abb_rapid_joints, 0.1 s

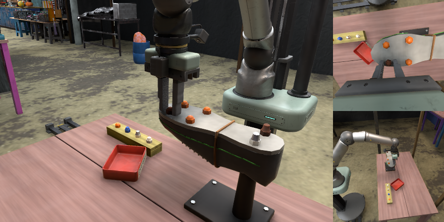R joints -6 37 -2 73 2 70 6, 647 48 215, 0 0 -100, 5 100 0, 27. Torso joints 450. Base. Camera 1050 372 430, -71 -59 -40, -64 77 2
MoveAbsJ [-5.9,36.5,-2.3,73.0,1.5,70.4,6.5], vmax, fine, tool0;
g_MoveTo 26.9;
Set_torso [449.6];
Set_base [0.0,0.0,0.0];

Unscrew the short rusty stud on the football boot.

MoveAbsJ [-9.5,36.7,-8.2,73.1,5.2,70.5,31.6], vmax, fine, tool0;
Set_base [0.0,0.2,0.0];
